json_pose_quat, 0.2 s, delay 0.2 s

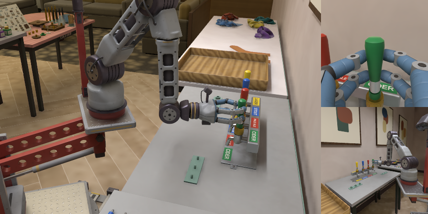R 720 -401 191, 95 -32 1, -32 -95 3, 17, tips 18 -15 145, 18 17 145, -18 14 144, -18 -14 144. Base. Camera 130 -1254 700, 29 85 -45, 95 -31 2
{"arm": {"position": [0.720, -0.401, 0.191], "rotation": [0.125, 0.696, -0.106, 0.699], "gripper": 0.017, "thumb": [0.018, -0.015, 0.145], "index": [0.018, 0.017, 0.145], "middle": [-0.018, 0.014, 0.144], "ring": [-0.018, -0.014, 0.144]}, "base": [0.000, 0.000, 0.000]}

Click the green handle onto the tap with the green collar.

{"arm": {"position": [0.720, -0.401, 0.194], "rotation": [0.126, 0.695, -0.105, 0.700], "gripper": 0.018, "thumb": [0.018, -0.017, 0.145], "index": [0.018, 0.019, 0.146], "middle": [-0.018, 0.014, 0.145], "ring": [-0.018, -0.014, 0.145]}}
